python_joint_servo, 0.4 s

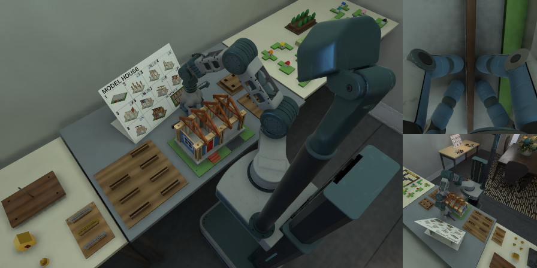R joints 51 -66 40 95 -3 50 -115, 547 -17 824, -10 1 -100, -67 74 7, 30, tips 0 -24 158, 24 0 158, 0 25 158, -24 0 158. Torso joints 573. Base. Camera -103 470 1819, 44 -36 -82, -64 -77 0
arm.servo_j([0.899, -1.155, 0.703, 1.657, -0.049, 0.875, -2.014])
arm.gripper.move(0.030)
arm.move_thumb(0.000, -0.024, 0.158)
arm.move_index(0.024, 0.000, 0.158)
arm.move_middle(0.000, 0.025, 0.158)
arm.move_ring(-0.024, 0.000, 0.158)
torso.move(0.573)
base.move(0.000, 0.000, 0.000)

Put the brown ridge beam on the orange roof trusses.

arm.servo_j([0.900, -1.156, 0.707, 1.659, -0.048, 0.869, -2.016])
arm.gripper.move(0.013)
arm.move_thumb(0.000, -0.018, 0.157)
arm.move_index(0.019, 0.000, 0.157)
arm.move_middle(0.000, 0.016, 0.158)
arm.move_ring(-0.015, 0.000, 0.158)
